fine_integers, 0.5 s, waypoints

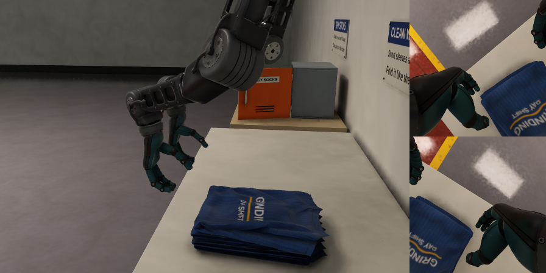R 300 -77 1006, -78 0 -62, 62 -1 -78, 60, tips 15 9 124, 21 84 125, 4 84 125, -13 85 122. L 301 125 1005, -78 0 -63, -63 0 78, 60, tips 15 -9 124, 21 -84 125, 4 -84 125, -13 -85 122. Base. Camera 1 1147 1419, 21 -94 -27, -98 -22 0
30045,-7678,100568,-16913,-16832,8185,6013,1484,923,12407,2102,8427,12524,430,8445,12548,-1277,8464,12194,30082,12513,100536,16833,-16899,-8087,6003,1466,-930,12405,2111,-8426,12520,377,-8441,12538,-1263,-8475,12187,0,0,0

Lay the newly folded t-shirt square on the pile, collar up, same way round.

28962,-7707,106116,-16864,-16799,8242,7049,1480,400,12408,2102,8927,12524,429,8979,12547,-1277,8964,12194,28953,12460,106012,16780,-16863,-8140,7084,1464,-396,12405,2113,-8977,12521,375,-8994,12538,-1263,-8975,12187,1,-5,-3
